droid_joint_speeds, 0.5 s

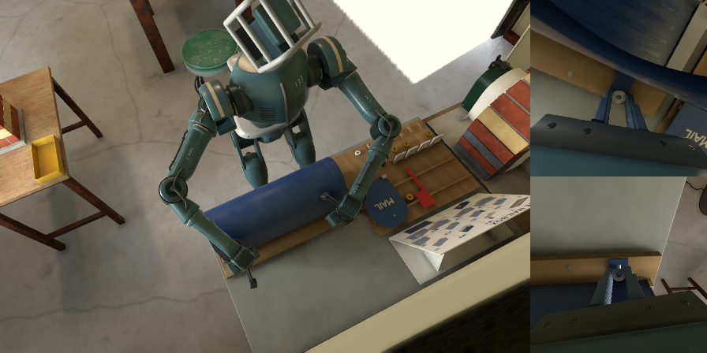R joints 81 50 -106 77 -87 78 15, 471 -352 803, -21 -5 -98, 21 -98 0, 23. L joints 71 14 -90 70 85 -84 -112, 471 38 804, -20 -4 -98, -20 98 0, 23. Torso joints 390. Base. Camera 826 -310 2023, -47 13 -87, 42 90 -9

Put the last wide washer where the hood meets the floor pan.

[-0.06, -0.04, 0.00, -0.06, -0.01, -0.06, -0.02, 0.83, -0.06, -0.03, -0.02, -0.07, -0.03, 0.05, -0.04, 0.82, 0.000, 0.000, 0.000, 0.000]
